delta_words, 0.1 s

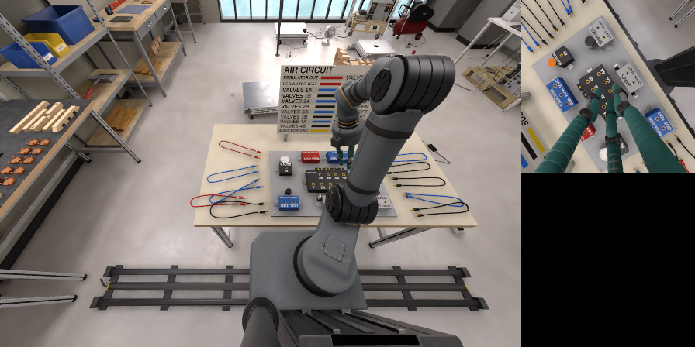R 360 588 432, 33 93 -15, 12 -19 -97, 25. Base. Head 0 57. Camera 816, 0 84 54, 100 0 0

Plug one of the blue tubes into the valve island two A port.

R left 30 down 7 away 2 tipnear 4 ccw 7 tipright 3 B500500500
